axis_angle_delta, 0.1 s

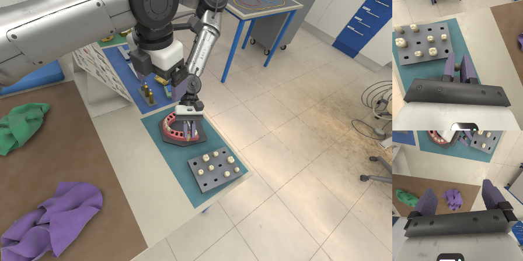R 519 40 400, 2 11 -99, 100 8 3, 94. L 563 124 142, 59 -53 -61, -67 -74 0, 15. Base. Camera 761 -172 676, -29 50 -82, 75 65 13

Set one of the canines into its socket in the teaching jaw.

right position: 0.0 0.0 0.0; rotation: -0.98 0.16 -0.12 0.1
left position: -6.2 1.8 0.0; rotation: -0.02 0.03 -1.00 15.5; gripper: 0.0
base: 0.0 0.0 0.0
